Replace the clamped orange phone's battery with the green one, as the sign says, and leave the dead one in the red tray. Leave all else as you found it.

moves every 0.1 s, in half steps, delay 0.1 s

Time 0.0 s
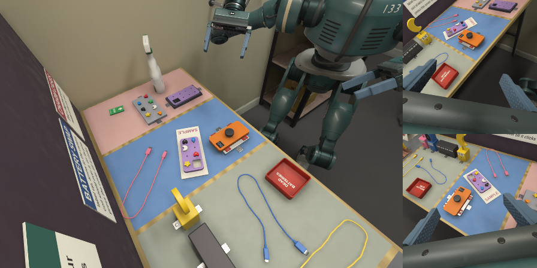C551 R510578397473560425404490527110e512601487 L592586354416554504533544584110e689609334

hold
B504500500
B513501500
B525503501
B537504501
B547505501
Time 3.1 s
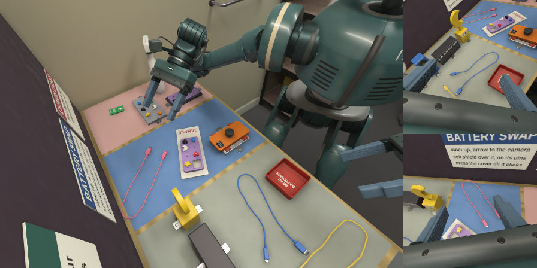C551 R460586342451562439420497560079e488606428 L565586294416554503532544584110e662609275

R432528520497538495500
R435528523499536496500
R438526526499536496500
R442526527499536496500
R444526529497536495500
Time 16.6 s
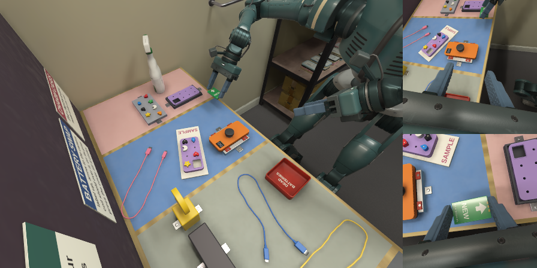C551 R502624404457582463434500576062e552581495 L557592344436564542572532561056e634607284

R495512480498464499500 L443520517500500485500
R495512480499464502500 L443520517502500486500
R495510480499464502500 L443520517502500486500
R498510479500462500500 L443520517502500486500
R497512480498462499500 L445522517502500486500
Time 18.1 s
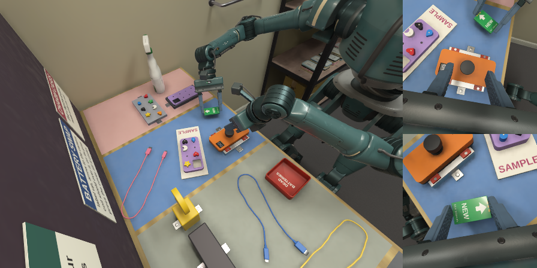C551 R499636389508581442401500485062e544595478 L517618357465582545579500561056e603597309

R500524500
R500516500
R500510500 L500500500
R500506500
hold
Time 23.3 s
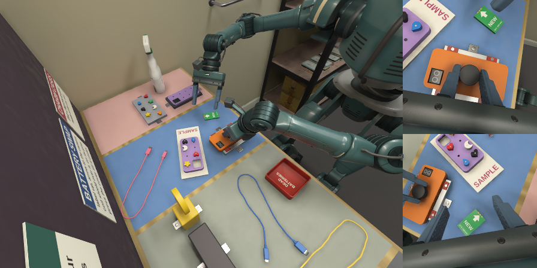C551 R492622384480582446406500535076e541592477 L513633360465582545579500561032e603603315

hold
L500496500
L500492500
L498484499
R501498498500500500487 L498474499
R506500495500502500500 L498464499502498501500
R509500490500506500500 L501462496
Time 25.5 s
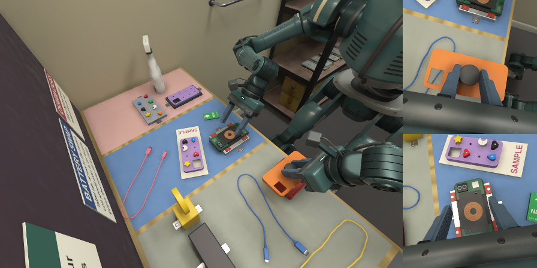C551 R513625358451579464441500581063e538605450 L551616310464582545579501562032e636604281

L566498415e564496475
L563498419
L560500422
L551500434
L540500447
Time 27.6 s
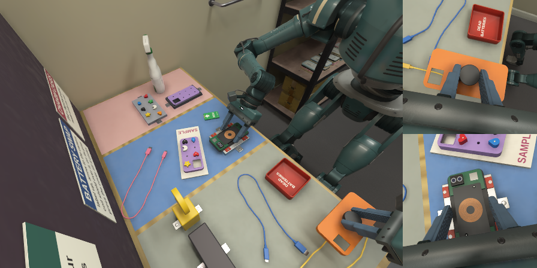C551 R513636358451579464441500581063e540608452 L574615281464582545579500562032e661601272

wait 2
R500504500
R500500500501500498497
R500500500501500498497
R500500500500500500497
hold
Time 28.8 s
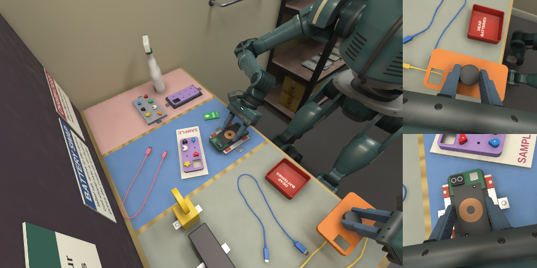C551 R513636358451579465441500581051e540609452 L574615281464582545579500562032e661601272

hold
R500500500500500500497
hold
R500500500500500500497
R500500500500500500497
R500500500500500500497
R500500500500500500497
R500500500500500500497
R500498500500500500497
R500496500500500500497
R501490498498500499497
R506482493500500500497
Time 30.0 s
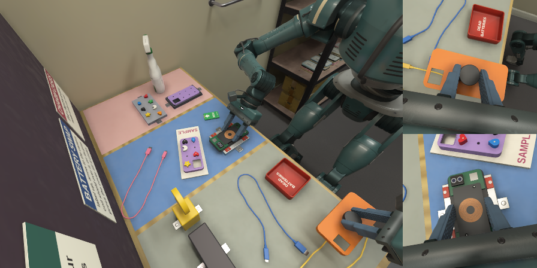C551 R513636358451579465441500581050e540608452 L574615281464582545579500562032e661601272

R515476486500500500497
R530476469500500500497
R544480457500500500497
R556488443500500500497
R564500437500500500497e503500426
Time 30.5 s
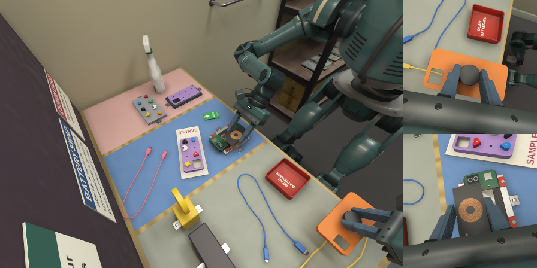C551 R520630352451579464441500581050e539609443 L574615281464582545579500562032e661601272

R559510442500500500497e496484436
R548522456500500500497e494480450
R531534472501500498497e500494471
R518542482501500498497
R509538492500500500497
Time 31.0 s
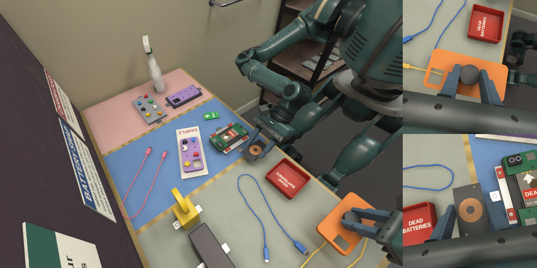C551 R533634338451580465442500581050e538607428 L574615281464582545579500562032e661600272

R504528499500500500497
R502520501498500499497
R500512500498500499497
hold
hold
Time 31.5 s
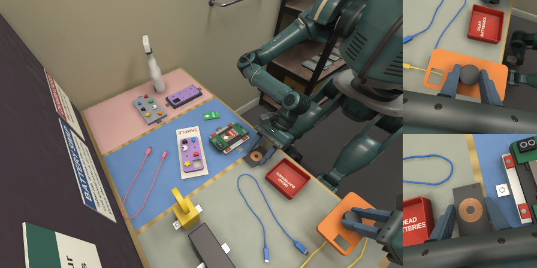C551 R535641337450579464442500581050e540610428 L574615281464582545579501562032e661600272

R499504502500500500512
R499502502
hold
R498502501501500498500
hold
hold
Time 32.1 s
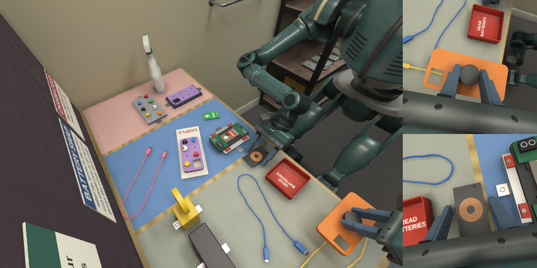C551 R535641337451579464441500581062e540610428 L574615281464582545579500562032e661600272

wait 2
R498490501
R498476501
R494458505
R486450513500500500497
R471454527
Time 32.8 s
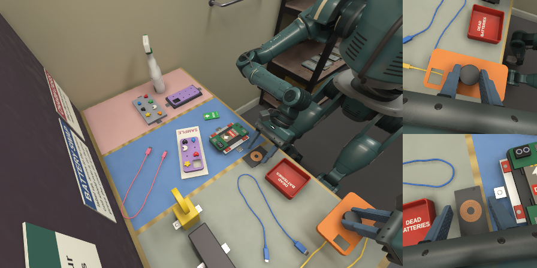C551 R534636338451580464442500581062e539608428 L574615281464582545579500562032e661600272

R457468542499500502497
R444484557
R435494564500500500497
R439500557
R451500546
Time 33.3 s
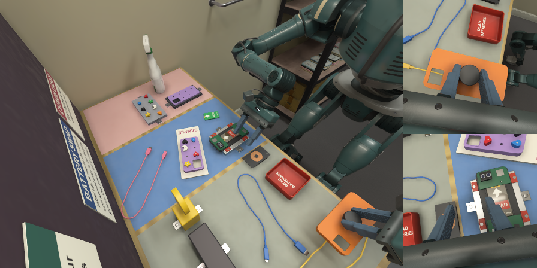C551 R521628350450579464442500581053e535602442 L574615281464582545579501562032e661600273

R468500532
R480500519
R491500510
hold
hold
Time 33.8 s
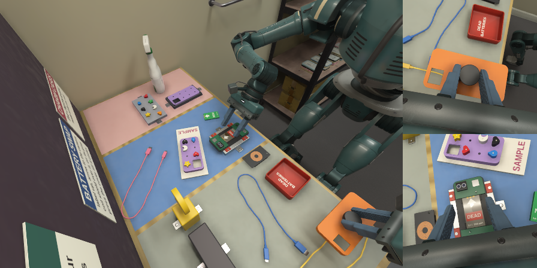C551 R513628358451579464442500581053e535600452 L574615281464582545579500562032e661600272

hold
R500506500
R500514500
R500522500
R501526498
R501524498
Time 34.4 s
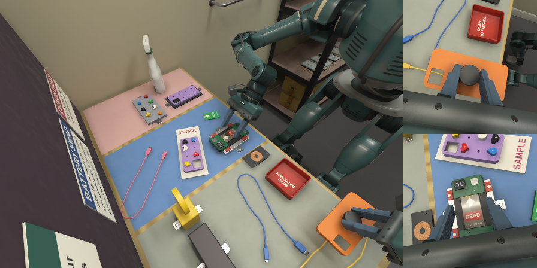C551 R513631358451579464442500581053e536601452 L574615281464582545579500562032e661600272

R502520501
R500512500
R499506502
R500504500
R500502500
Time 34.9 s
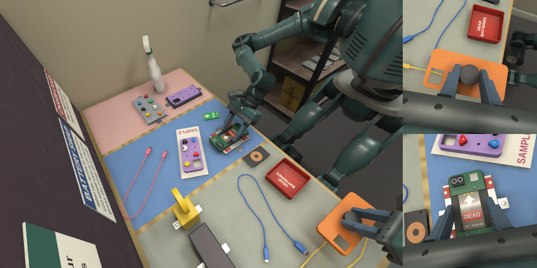C551 R513635358450579464442500581053e537603453 L574615281464582545579500562032e661600272

hold
R500500500500500500478
hold
hold
hold
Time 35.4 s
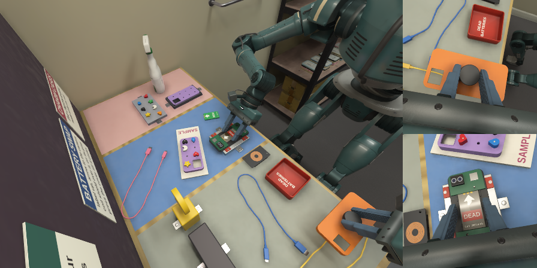C551 R513636358450579464442500581039e537603453 L574615281464582545579500562032e661600272

hold
hold
R500500500500500500493
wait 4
R500496500
R501492498
R503482497
R508472494
R520464483
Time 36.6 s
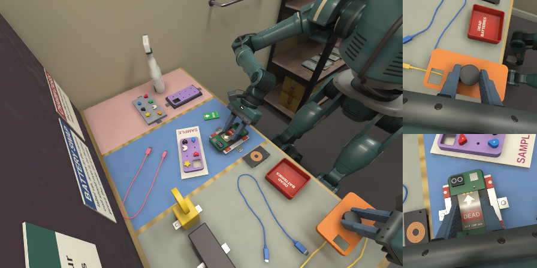C551 R513634358451580465442500581037e537603452 L574615281464582545579500562032e661600272

R535474473e492494464
R554484457
R570492447500502500500
R576498439
R579500436e503490411
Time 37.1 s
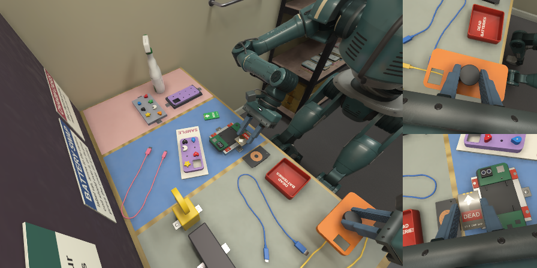C551 R527628347450579465442500582037e536603440 L574615281464582545579500562032e661600272

R581502436e495462411
R579502436e498450408
R579502438501502498500e507448406
R576502441e516450409
R565502448e523462421
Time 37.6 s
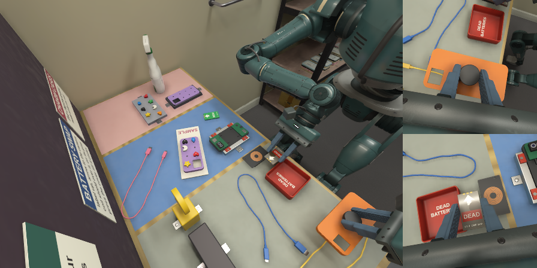C551 R549629329449579466443500582037e536594414 L574615281464582545579500562032e661600272

R552500459e522470440
R536500471e516478459
R522500483
R510500493
R502500499500502500500
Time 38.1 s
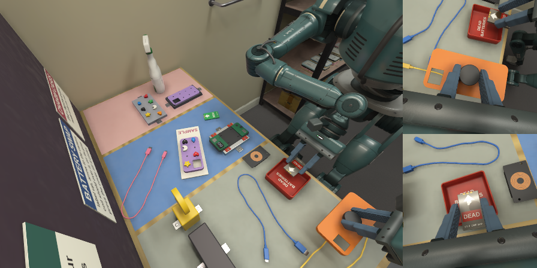C551 R560629320450579465443500582037e541587399 L574615281464582545579500562032e661601272

hold
hold
R495502496
R488504490
R480510482
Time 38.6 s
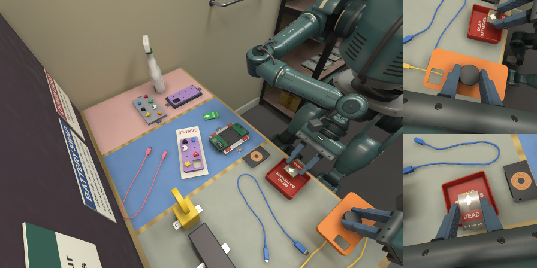C551 R559629320449579466444500583037e541587399 L574615281464582545579501562032e661600272

R476518476500502500500
R480528482
R490536491
R497534497
R500528500
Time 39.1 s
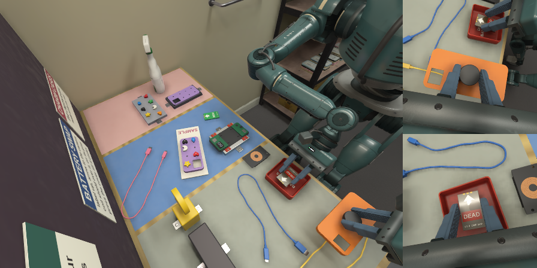C551 R554636315449579467445500583037e543590398 L574615281464582545579500562032e661600272

R502518501
R500510500
hold
hold
R500504500500500500511
R500502500
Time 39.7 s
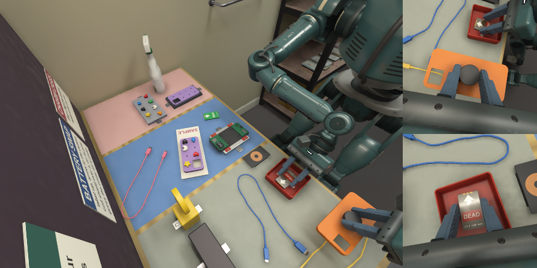C551 R555639315449579466445500583037e543592398 L574615281464582545579501562032e661600272

hold
hold
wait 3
R498492499
R500482500
R500466500
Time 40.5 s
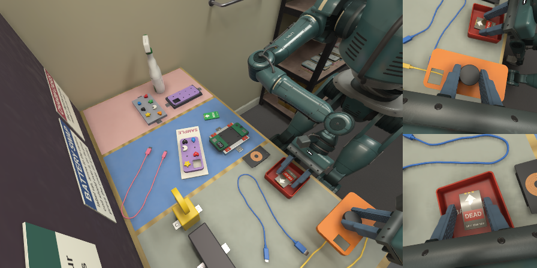C551 R555639315449579466445500583048e543591398 L574615281464582545579500562032e661601272

R497454503500500500505
R488450513500502500500
R477454529500506500500
R463472548500508500500
R449488562500510500500
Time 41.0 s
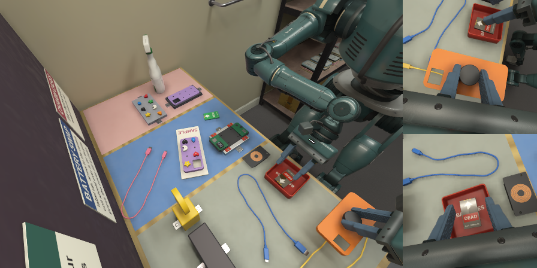C551 R552628319448579467446500584053e540586401 L574615281464582545579501562032e661600272

R439498574500512500500
R437504581500512500500
R434508583501512498500e473496586
R434508583502514499500e477490585
R434508583502514501500
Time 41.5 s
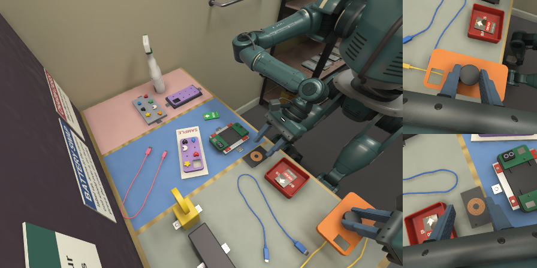C551 R536627339446579472456501590053e531585422 L574615281464582545579500562032e661600272

R435508581500514500500
R435508581500512500500
R434508583500512500500
R434508583502514501500
R437506581502514501500e509484578
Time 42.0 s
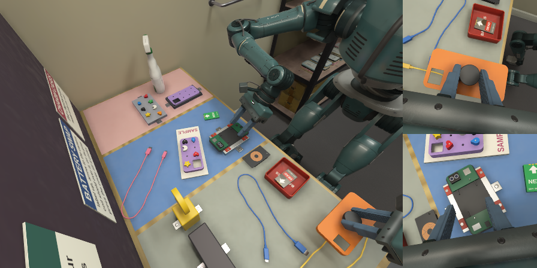C551 R518629362443579480467501594053e529584447 L574615281464582545579500562032e661600272

R437506581500512500500
R438506578500512500500
R447506568500510500500
R457506554500508500500
R470504537500506500500
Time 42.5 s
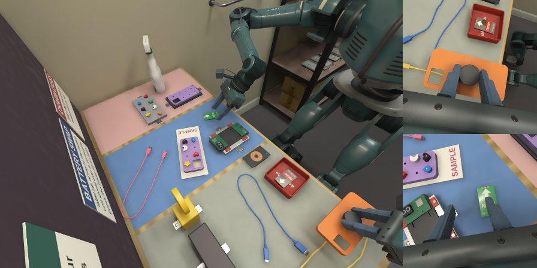C551 R501631384441579486478500598053e533581467 L574615281464582545579500562032e661600273

R483502522500504500500
R493500508
R497500503
hold
R500500500
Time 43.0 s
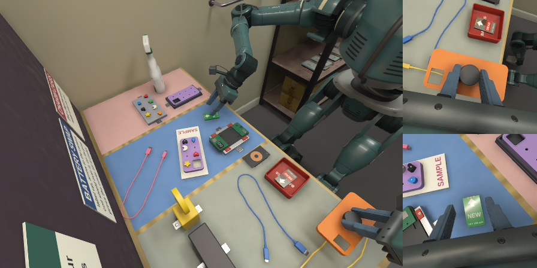C551 R496631390441580488481500598053e535580471 L574615281464582545579500562032e661600273

hold
R500508500
R500516500
R500526500
R500532500
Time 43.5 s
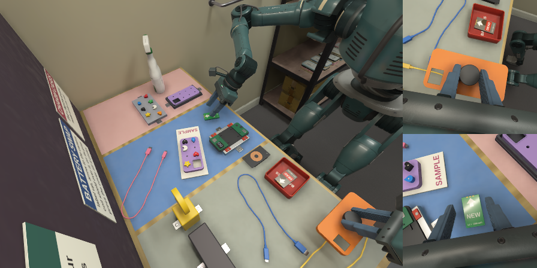C551 R496634390440579488481500598053e535581471 L574615281464582545579501562032e661600273

R500530500
R500520500
R502514501
R500510500
hold
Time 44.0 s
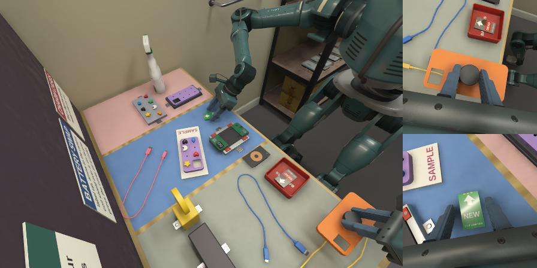C551 R496640390441580488481500598053e536583471 L574615281464582545579501562032e661600273

hold
R500500500500500500478
hold
hold
hold
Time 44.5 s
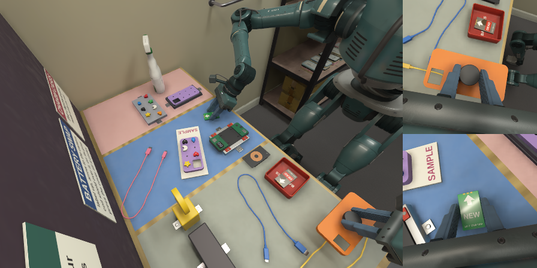C551 R496640390440580488481500598037e536584471 L574615281464582545579500562032e661600273

hold
hold
R500488500500500500492e497488497
R501474498
R504456493500498500500
R509448482501494498500
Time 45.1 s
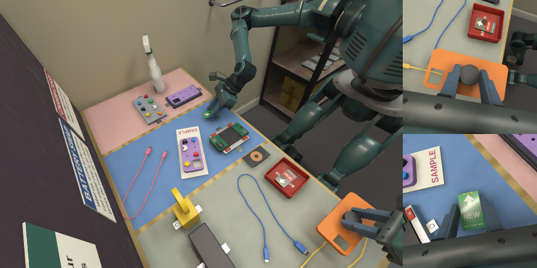C551 R496636389440579488481500598036e535582470 L574615281464582545579500562032e661600272

R519454464501486498500
R529468444500476500500
R540484426499470502500
R546496415500466500500
R545504417500466500500e486504448
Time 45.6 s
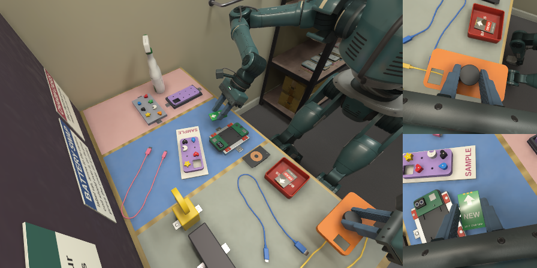C551 R504627375444580477462500592036e533580465 L574615281464582545579501562032e661600272

R543510425498468499500e490504457
R534518441498476499500e494510465
R522524461498484499500
R512522479498490499500
R504516493500496500500
